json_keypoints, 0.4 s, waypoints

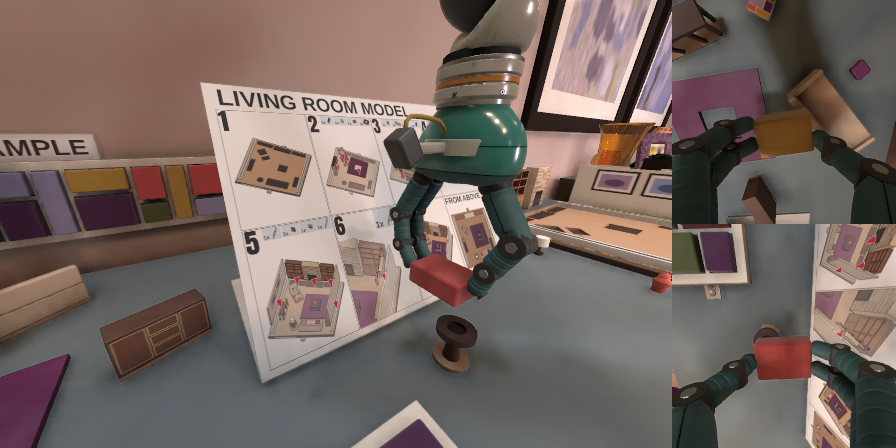R 397 -154 104, 0 -1 -100, 92 40 0, 52, tips 0 -35 145, 12 34 147, -12 34 146. L 419 345 104, 1 0 -100, 96 26 1, 54, tips 0 36 145, 12 -38 147, -12 -32 146. Base. Camera 199 -12 226, 93 -14 -34, -15 -99 0
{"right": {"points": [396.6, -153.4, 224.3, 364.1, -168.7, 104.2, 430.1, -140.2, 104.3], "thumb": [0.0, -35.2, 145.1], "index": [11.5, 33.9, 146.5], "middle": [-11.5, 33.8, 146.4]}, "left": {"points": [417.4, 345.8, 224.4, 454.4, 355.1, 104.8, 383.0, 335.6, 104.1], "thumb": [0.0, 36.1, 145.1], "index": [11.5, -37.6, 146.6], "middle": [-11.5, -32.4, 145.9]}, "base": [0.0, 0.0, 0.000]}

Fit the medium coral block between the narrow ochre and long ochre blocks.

{"right": {"points": [394.9, -155.5, 224.8, 369.3, -167.6, 104.7, 422.0, -144.9, 104.9], "thumb": [0.0, -19.2, 141.9], "index": [11.5, 21.2, 143.8], "middle": [-11.5, 21.1, 143.7]}, "left": {"points": [415.4, 343.7, 225.9, 445.7, 351.2, 106.4, 388.7, 335.7, 105.5], "thumb": [0.0, 20.3, 142.0], "index": [11.5, -21.4, 143.6], "middle": [-11.5, -22.3, 143.9]}, "base": [-23.2, -48.2, 0.170]}
